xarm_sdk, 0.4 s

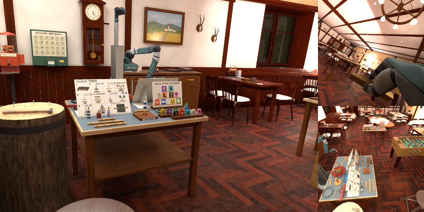R 447 -282 888, 67 -33 -67, 40 -60 69, 3, tips 17 33 124, 16 56 126, 7 45 63. Base. Camera -801 -2728 1311, 41 88 -25, 91 -41 5
arm.set_servo_cartesian([446.8, -281.8, 887.5, 133.9, -15.4, 49.2])
arm.set_gripper_position(23)
arm.move_thumb(16.5, 32.8, 124.4)
arm.move_index(16.0, 56.4, 126.0)
arm.move_middle(6.7, 44.6, 63.0)
base.move(0.0, 0.0, 0.0)

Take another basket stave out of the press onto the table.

arm.set_servo_cartesian([445.8, -283.1, 887.6, 133.9, -15.4, 49.2])
arm.set_gripper_position(0)
arm.move_thumb(17.0, 46.7, 120.1)
arm.move_index(18.4, 41.9, 120.8)
base.move(-0.1, 0.0, -11.3)
